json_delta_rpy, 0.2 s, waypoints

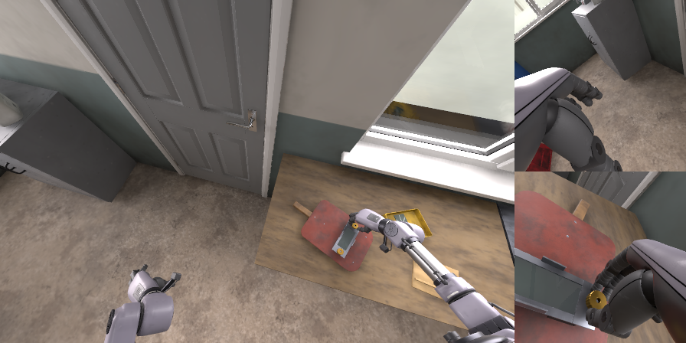R 285 -490 58, -1 0 -100, 90 44 -1, 17, tips 15 29 124, 22 62 126, 5 61 124, -12 42 57, -28 39 51. L 294 325 179, 13 1 -99, -61 -79 -9, 96, tips 15 12 123, 26 -105 124, 5 -106 125, -16 -106 122, -40 -102 103. Base. Head -15 63. Camera 221 -16 953, 44 -12 -89, -26 -97 0

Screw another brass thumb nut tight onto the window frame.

{"right": {"position": {"x": -0.9, "y": 0.1, "z": -2.0}, "rotation": {"roll": -0.5, "pitch": -0.4, "yaw": -17.5}, "grip": 0.03, "thumb": {"thumb_x": 3.0, "thumb_y": 20.1, "thumb_z": -6.7}, "index": {"index_x": -1.0, "index_y": -13.0, "index_z": -3.9}, "middle": {"middle_x": 0.0, "middle_y": -8.2, "middle_z": -3.6}, "ring": {"ring_x": 0.0, "ring_y": 1.0, "ring_z": -1.0}, "little": {"little_x": 0.2, "little_y": 0.2, "little_z": -0.4}}, "left": {"position": {"x": -0.1, "y": -0.1, "z": 0.1}, "rotation": {"roll": 0.1, "pitch": 0.0, "yaw": 0.0}}, "base": {"forward": -0.1, "left": -0.2, "turn_left": 0.0}}
